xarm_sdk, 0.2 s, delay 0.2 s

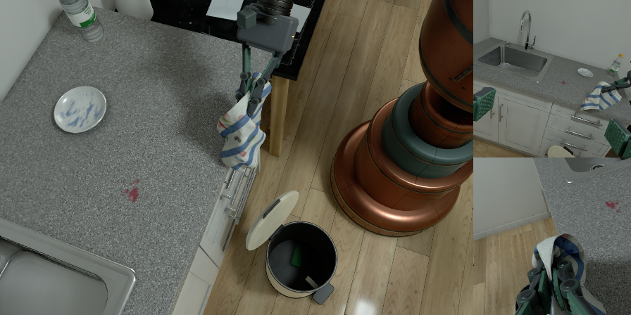R 396 -499 1077, 71 -5 -70, -6 -100 2, 4. L 625 9 1321, 12 -93 -36, -99 -11 -4, 138. Camera 754 -343 1747, -34 -19 -92, -34 94 -6
right.set_servo_cartesian([396.4, -498.9, 1077.3, 178.7, -45.2, -2.4])
right.set_gripper_position(28)
left.set_servo_cartesian([624.6, 9.3, 1320.7, -173.8, -69.0, -89.3])
left.set_gripper_position(850)

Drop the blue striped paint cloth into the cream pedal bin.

right.set_servo_cartesian([431.6, -432.0, 979.7, 178.5, -45.1, 4.3])
right.set_gripper_position(0)
left.set_servo_cartesian([624.3, 9.7, 1321.2, -173.7, -69.1, -89.4])
